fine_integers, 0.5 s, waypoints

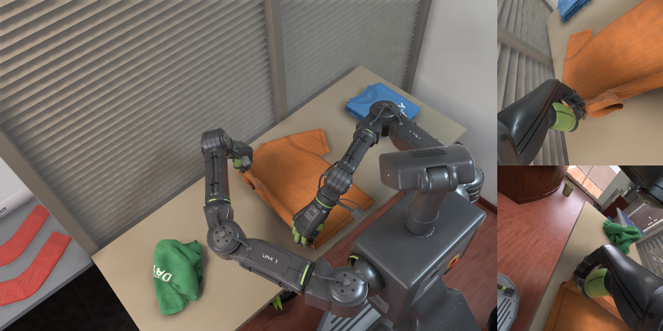R 267 120 49, -1 8 -100, 8 99 8, 0, tips 16 43 122, 21 57 125, 5 56 124, -13 52 122, -27 54 109. L 582 119 97, 1 19 -98, -17 97 18, 0, tips 16 -47 121, 21 -60 125, 4 -57 124, -12 -54 121, -28 -56 109. Base. Camera -206 561 1290, 52 -31 -79, -63 -77 -12
26654,12004,4854,-1277,-31199,-1243,0,1550,4296,12223,2050,5721,12541,475,5634,12425,-1250,5186,12177,-2714,5382,10924,58237,11866,9707,-2676,30936,2897,0,1609,-4690,12098,2131,-6006,12523,435,-5658,12383,-1246,-5380,12147,-2803,-5585,10925,0,0,0

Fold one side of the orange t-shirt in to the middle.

26679,13656,4086,-1288,-31333,-27,0,1831,6554,11106,1979,4056,11831,421,5086,12132,-1250,5243,12175,-2749,5452,10925,58220,15723,8274,-2696,31119,1441,0,1808,-6431,11215,2061,-4385,11894,407,-5237,12164,-1248,-5420,12149,-2791,-5676,10928,-3,29,1
